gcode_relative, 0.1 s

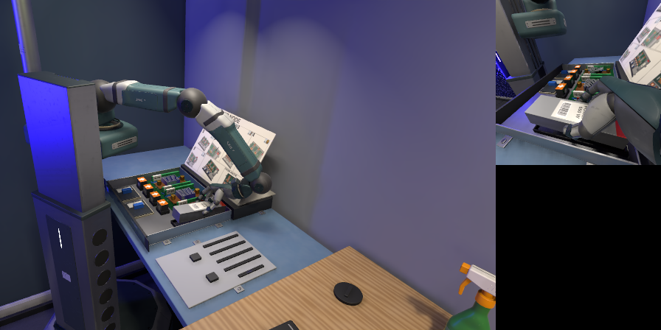R 130 -395 910, -65 39 -66, 48 88 6, 32, tips 13 14 124, 14 77 125, 6 45 63. Base. Camera -739 -994 1548, 82 40 -40, 48 -88 9

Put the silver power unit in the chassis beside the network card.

G91 G1 X1.2 Y-0.4 Z-1.0 A-0.6 B0.2 C0.0 S17.4
